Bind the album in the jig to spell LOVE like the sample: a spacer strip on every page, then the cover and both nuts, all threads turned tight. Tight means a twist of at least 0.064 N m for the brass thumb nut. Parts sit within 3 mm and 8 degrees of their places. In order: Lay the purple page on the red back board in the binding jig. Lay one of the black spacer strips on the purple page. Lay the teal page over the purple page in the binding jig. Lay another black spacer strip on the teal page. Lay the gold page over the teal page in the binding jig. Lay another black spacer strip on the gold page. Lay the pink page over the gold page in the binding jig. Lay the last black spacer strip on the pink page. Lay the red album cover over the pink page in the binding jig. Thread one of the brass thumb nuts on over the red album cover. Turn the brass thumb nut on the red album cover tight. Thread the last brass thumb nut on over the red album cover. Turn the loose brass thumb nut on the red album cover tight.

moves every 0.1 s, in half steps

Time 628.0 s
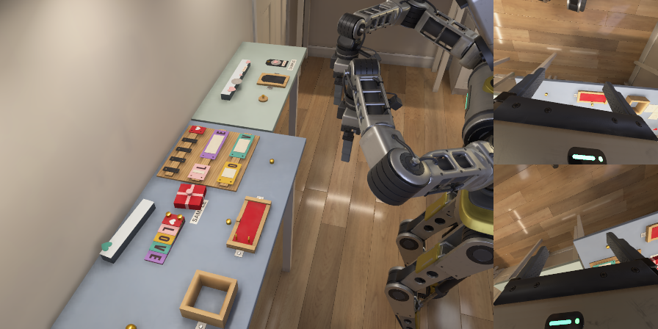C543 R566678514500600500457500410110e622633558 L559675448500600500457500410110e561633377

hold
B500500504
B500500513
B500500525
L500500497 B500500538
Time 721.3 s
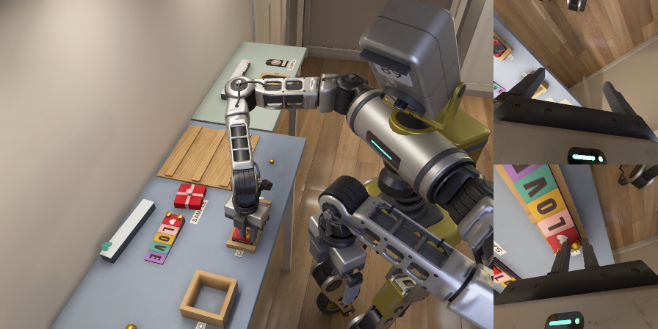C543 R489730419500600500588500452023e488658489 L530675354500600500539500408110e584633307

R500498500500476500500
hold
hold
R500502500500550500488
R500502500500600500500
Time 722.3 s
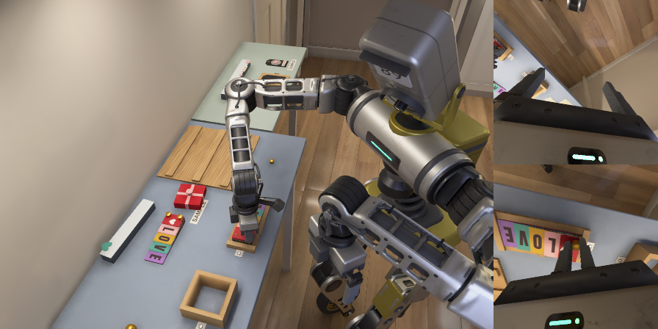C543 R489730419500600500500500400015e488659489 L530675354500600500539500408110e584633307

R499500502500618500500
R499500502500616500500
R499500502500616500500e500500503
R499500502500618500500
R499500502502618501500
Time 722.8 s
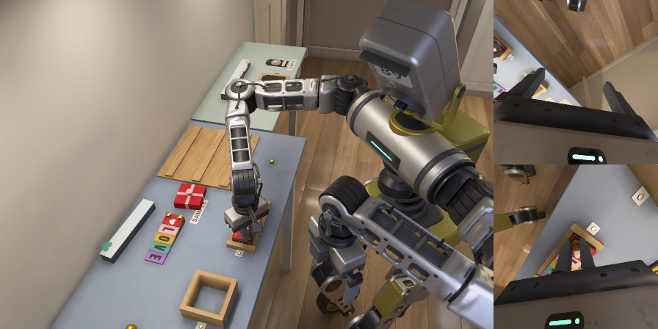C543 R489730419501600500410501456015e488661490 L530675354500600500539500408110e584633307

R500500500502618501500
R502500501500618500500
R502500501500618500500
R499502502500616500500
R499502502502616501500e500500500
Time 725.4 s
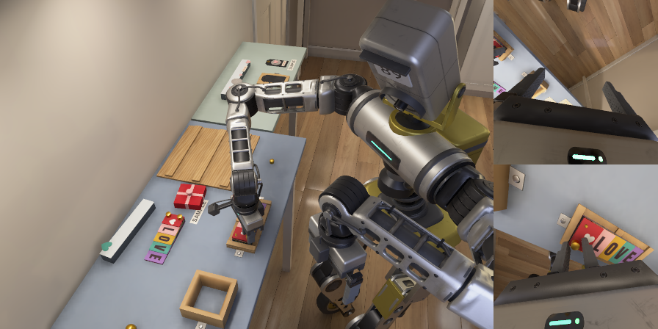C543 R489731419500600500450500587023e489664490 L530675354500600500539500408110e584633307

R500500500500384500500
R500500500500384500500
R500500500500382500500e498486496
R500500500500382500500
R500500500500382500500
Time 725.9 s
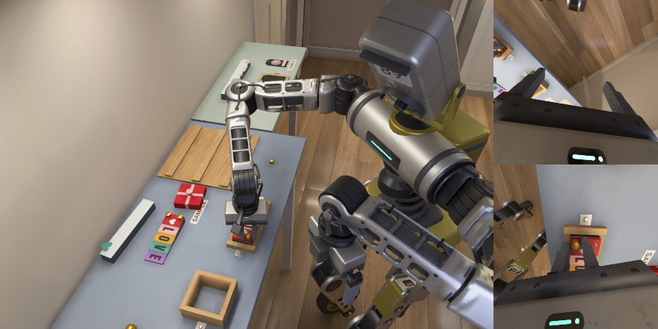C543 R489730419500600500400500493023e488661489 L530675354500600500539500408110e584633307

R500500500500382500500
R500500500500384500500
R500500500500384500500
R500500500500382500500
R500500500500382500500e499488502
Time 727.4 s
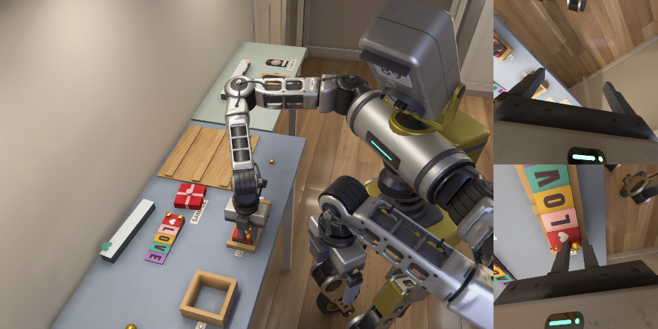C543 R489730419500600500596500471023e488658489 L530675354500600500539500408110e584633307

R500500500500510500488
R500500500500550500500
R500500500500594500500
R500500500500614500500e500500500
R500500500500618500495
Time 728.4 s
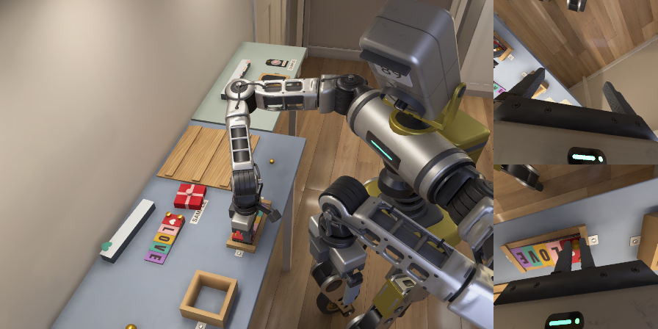C543 R489730419500600500457500410015e488660489 L530675354500600500539500408110e584633307

R500500500500618500500
R499500502500618500500
R499500502500618500500
R500500503500618500500
R502500501502616501500e500502500
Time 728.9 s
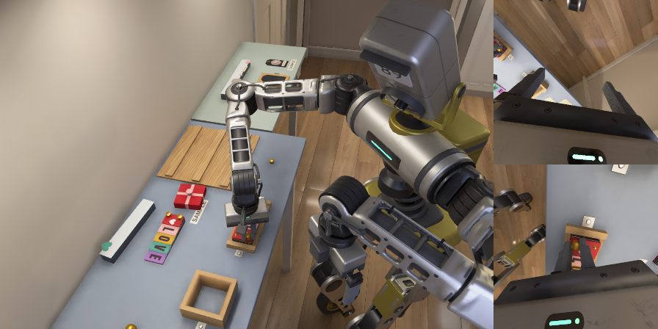C543 R489730419500600500400500500015e488662490 L530675354500600500539500408110e584633307

R502500501502616501500
R499500502500618500500
R499500502500618500500
R502500501501616498500e500502500
R502500501500616500500
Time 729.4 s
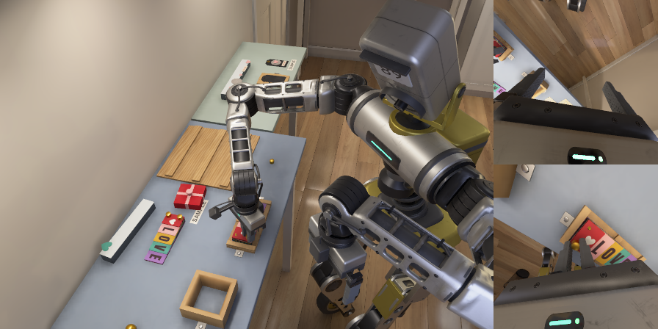C543 R489730419500600500456501590015e489664490 L530675354500600500539500408110e584633307

R500500500500618500500
R500500500500618500500
R500500500500618500500
R500500500500618500500
R500500500500608500500e501506498
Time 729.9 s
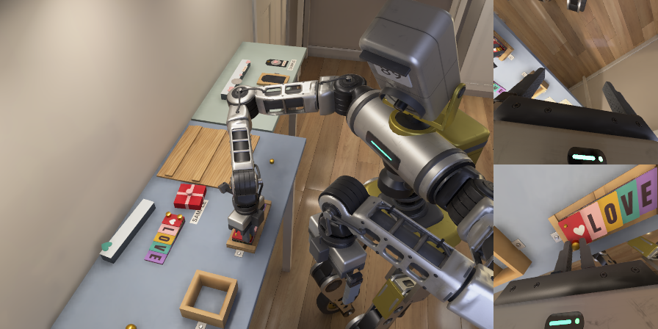C543 R489730419500600500553501585015e489667491 L530675354500600500539500408110e584633307

R500500500500566500500
R500500500500524500500
hold
hold
R500500500500450500510
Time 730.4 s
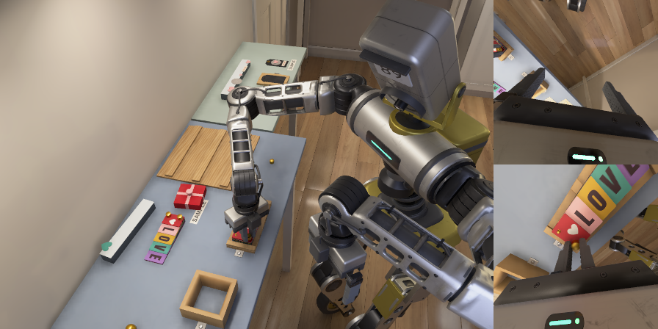C543 R489731419500600500583500556015e489667491 L530675354500600500539500408110e584633307

R500500500500400500508
R500500500500384500500
R500500500500382500500
R500500500500382500500e497482498
R500500500500382500500
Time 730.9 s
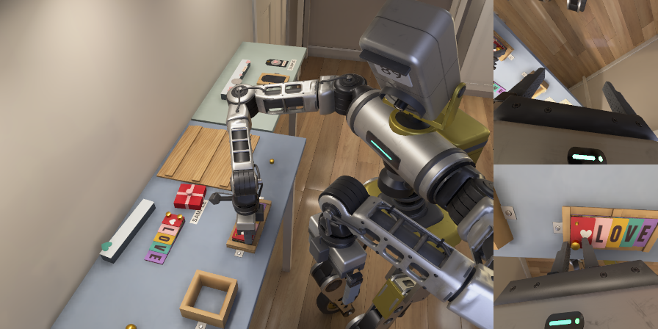C543 R489731419500600500504500600023e489664490 L530675354500600500539500408110e584633307

R500498500500382500500
R500500500500384500500
R500500500500384500500
R500500500500382500500
R500500500500382500500
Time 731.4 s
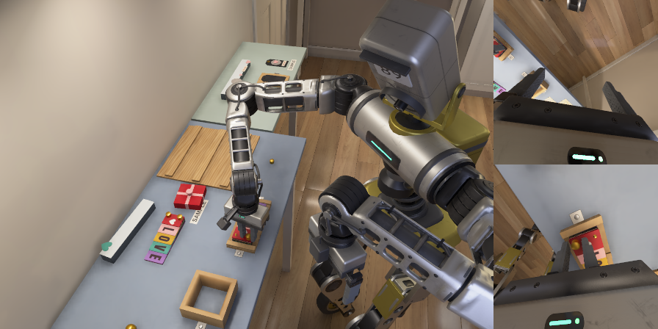C543 R489730419500600500407500537023e488663490 L530675354500600500539500408110e584633307

R500500500500382500500
R500500500500382500500e498486499
R500500500500384500500
R500500500500384500500
R500500500500382500500
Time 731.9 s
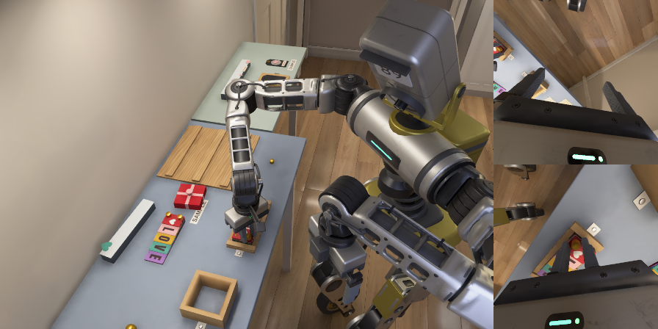C543 R489731419500600500426500432023e488660489 L530675354500600500539500408110e584633307

R500500500500382500500
R500500500500384500500
R500500500500384500500
R500500500500382500500e499488494
R500500500500382500500
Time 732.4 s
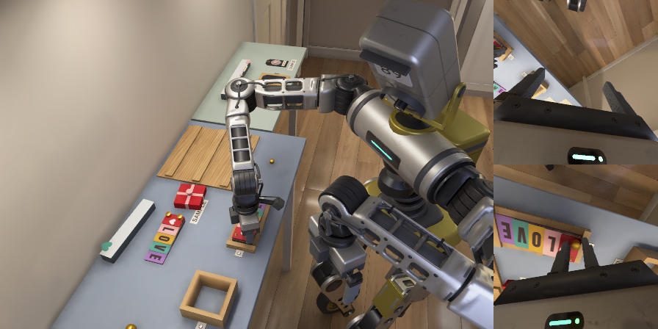C543 R489731419500600500529500404023e488659489 L530675354500600500539500408110e584632307

R500500500500390500500
R500500500500432500500
hold
hold
hold
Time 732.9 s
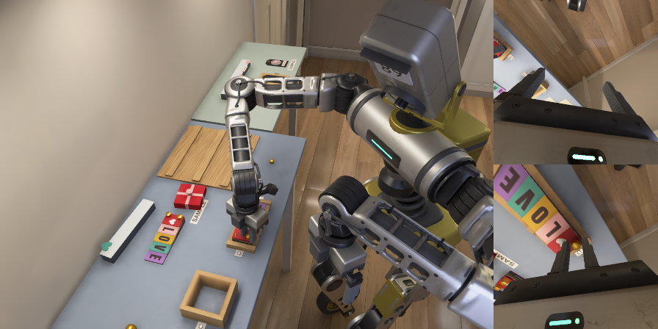C543 R489730419500600500573500432023e488658489 L530675354500600500539500408110e584632307

R499500502500548500484
R499500502500596500500
R500500500500612500500
R500502500500614500500
R500500500500616500500e499500494
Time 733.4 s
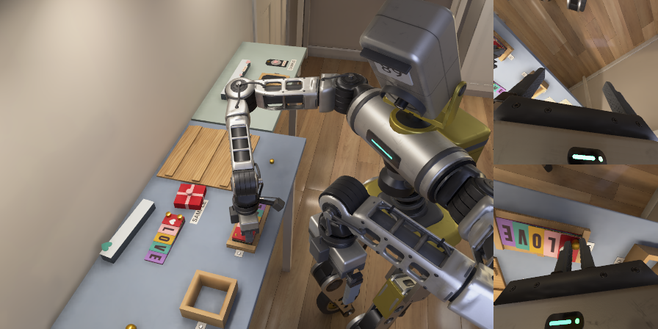C543 R489730419500600500503500400015e488660489 L530675354500600500539500408110e584632307

R500500500501614498500
R499500502500614500500
R499500502500614500500
R500500500500614500500
R500500500500614500500
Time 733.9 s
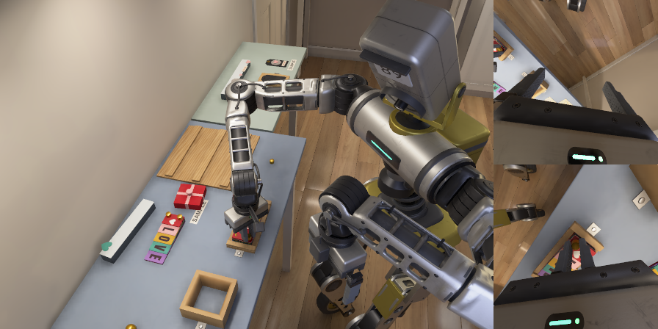C543 R489730419500600500413500452015e488661489 L530675354500600500539500408110e584633307

R500500500500614500500e500502503
R502500501500614500500
R502500501500614500500
R500502500500614500500
R499500502500614500500
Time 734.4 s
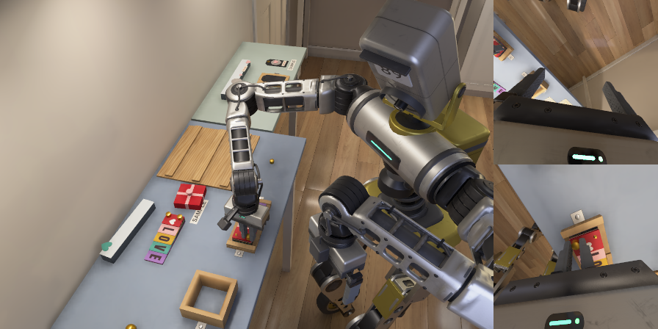C543 R489730419500600500417500555015e488663490 L530675354500600500539500408110e584633307

R499500502500614500500e500502500
R502500501500614500500
R502500501500614500500
R500500500500614500500
R500500500501614498500
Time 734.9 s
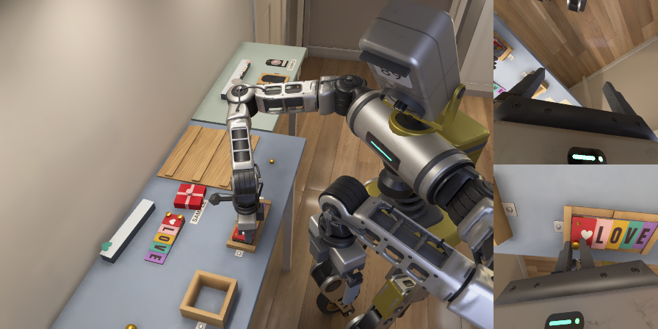C543 R489730419500600499511501599015e489665490 L530675354500600500539500408110e584633307

R500500500500614500500
R500500500500608500500
R500500500500568500500
hold
hold
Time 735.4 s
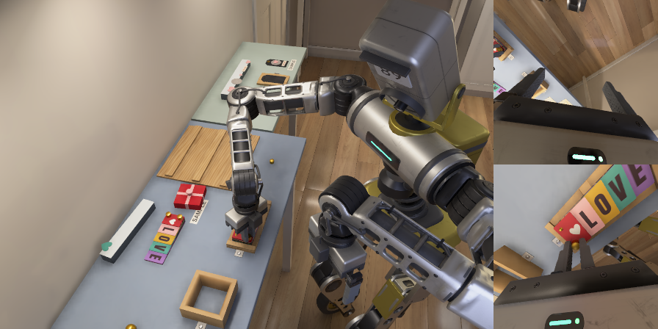C543 R489730419500600500574500567015e489667491 L530675354500600500539500408110e584633307

hold
R500500500500526500500e500496500
R500500500500546500500
R500500500500532500500
hold
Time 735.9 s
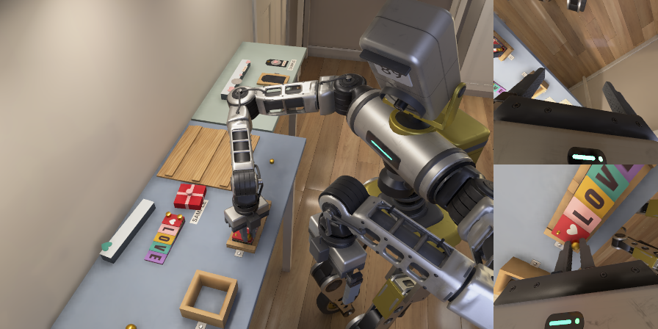C543 R489730419500600500587500550015e489667491 L530675354500600500539500408110e584633307

hold
R500500500500502500510
R500500500500502500509
hold
hold
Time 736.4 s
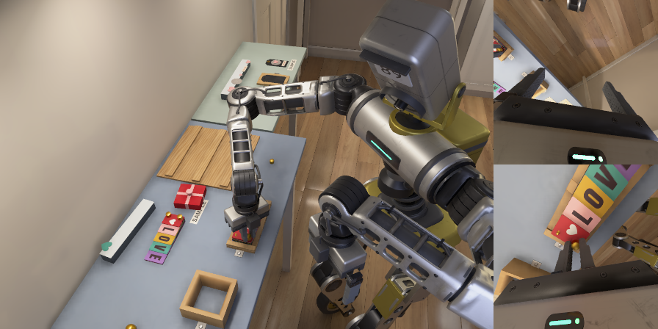C543 R489730419500600500587500549017e489667491 L530675354500600500539500408110e584633307

hold
hold
R500496500
R500480500
R502462507500494500500
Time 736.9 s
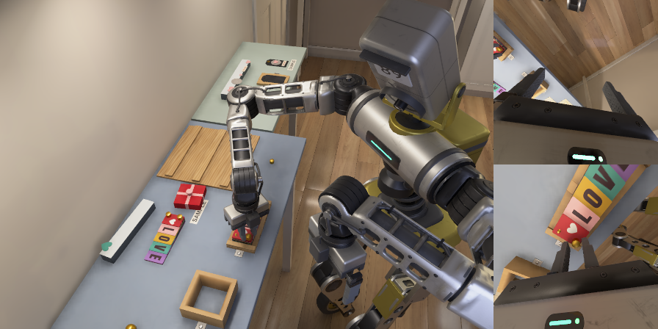C543 R489727419500600500587500549024e489666491 L530675354500600500539500408110e584633307

R511468538500464500500
R519480574500432500500
R525490596501416498500
R526492602501412498500
R526496602500410500500
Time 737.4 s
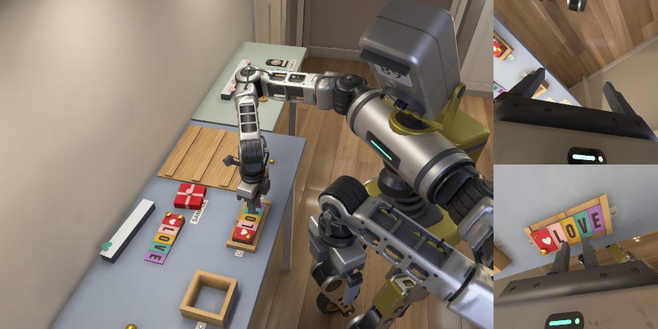C543 R494723442500600500536500593024e495662511 L530675354500600500539500408110e584633307

R526498602500410500500e560478597
R528502603501410498500
R526504602501410498500
R526508602500410500500
R528512603500410500500
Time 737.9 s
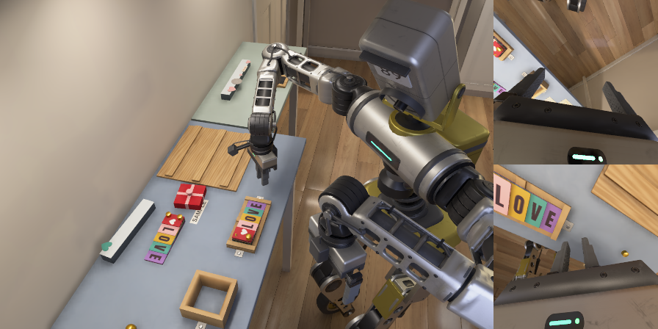C543 R501724467500600499460501592024e517658537 L530675354500600500539500408110e584633307

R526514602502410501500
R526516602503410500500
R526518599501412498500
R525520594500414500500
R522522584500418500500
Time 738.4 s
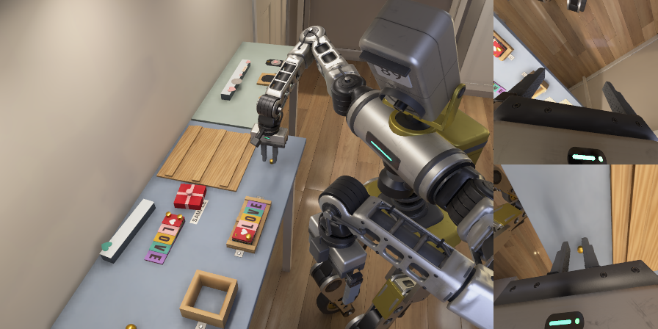C543 R508729497500600500403500525024e548652551 L530675354500600500539500408110e584633307

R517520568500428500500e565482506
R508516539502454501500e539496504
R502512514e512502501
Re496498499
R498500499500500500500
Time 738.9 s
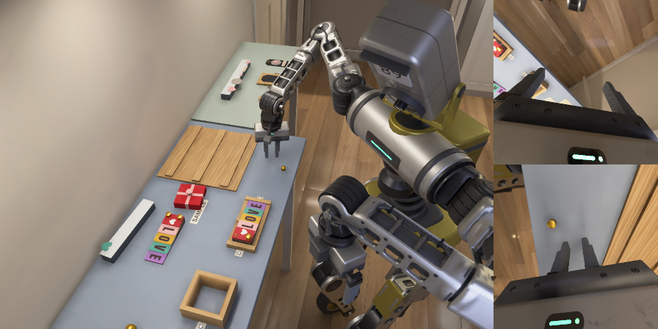C543 R510732505500600500400500497024e557650552 L530675354500600500539500408110e584633307

hold
hold
R500500500 B499500501
B493500509
B480500525
B467499542
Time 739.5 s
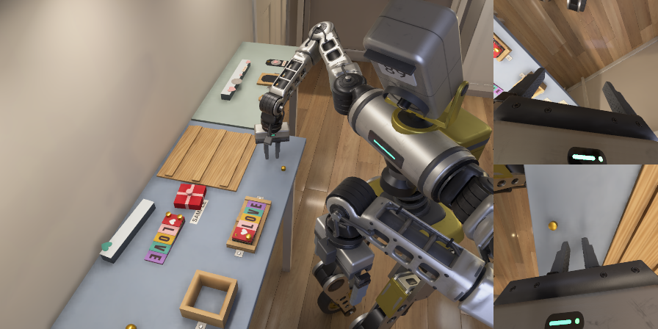C543 R510733503500600500400500493024e556650552 L536676353500600500542500409110e592632309

R503498500 L507498500 B458498554
B454497560
L500500500 B455497557
R500500500 B463498548
B475499533
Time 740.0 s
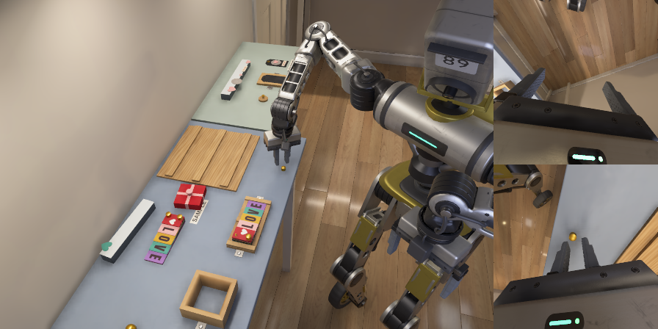C543 R519732495499600500404499473024e552650553 L575675354500600500560500420110e638633322

B490500514
R499502502 L493502500
hold
R500500500 L500500500
hold
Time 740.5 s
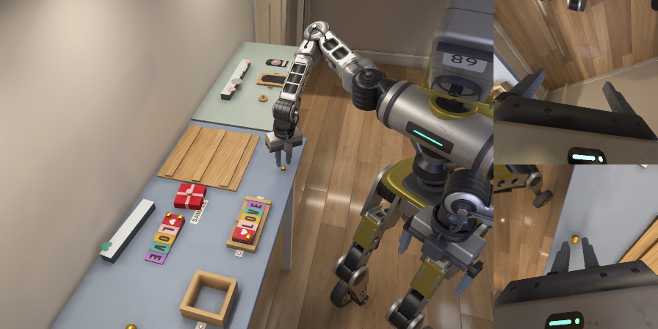C543 R519732495500600500404500471024e552650553 L578675355500600500562500421110e643633324

hold
hold
R502520501500500500503
R502536501
R500530503
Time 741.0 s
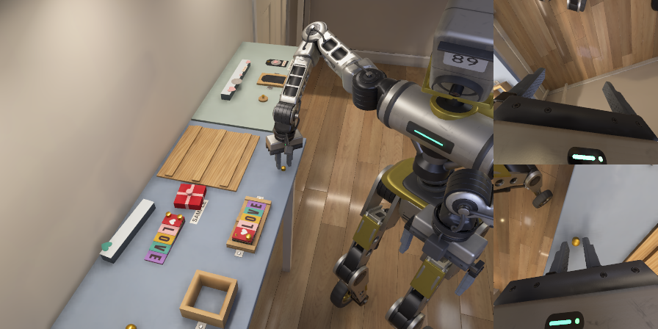C543 R520736495500600500404500471027e550650552 L579675355500600500562500421110e643633324

R500518500
hold
hold
hold
hold
R500500500501500498485
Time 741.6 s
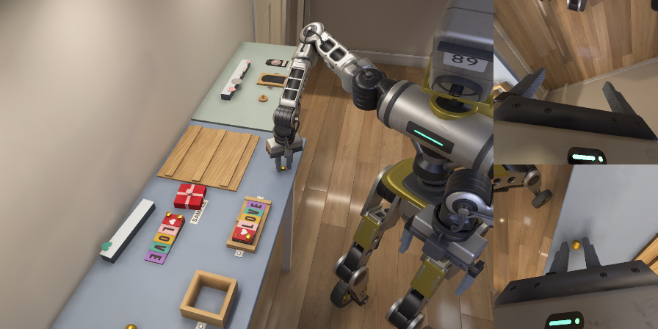C543 R520739495500600500404500471027e549650552 L579675355500600500562500421110e643633324

hold
R500500500500500500500
hold
R500496500500500500495
R500472500
R496448495500494500500
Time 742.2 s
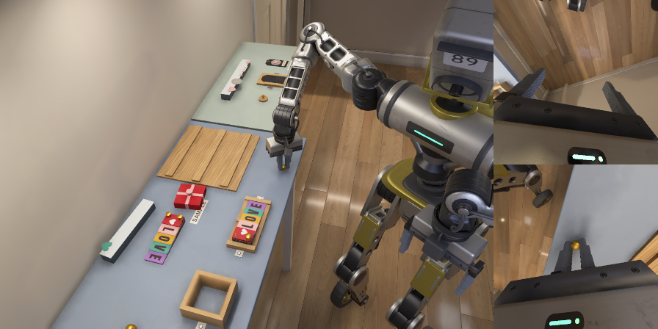C543 R520736495500600500404500471015e550650552 L579675355500600500562500421110e643633324

R481452468500470500500
R464466435500444500500
R452476417500430500500
R450480413500428500500
R450482413500428500500
